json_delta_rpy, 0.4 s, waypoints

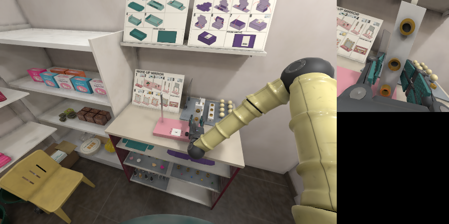R 759 -140 114, 99 -12 0, -12 -99 0, 50. Base. Camera 136 4 677, 78 4 -63, 5 -100 0

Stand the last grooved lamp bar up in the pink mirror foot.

{"arm": {"position": {"x": -5.8, "y": 1.0, "z": -0.2}, "rotation": {"roll": 0.0, "pitch": 0.2, "yaw": 0.0}, "grip": 0.48}}
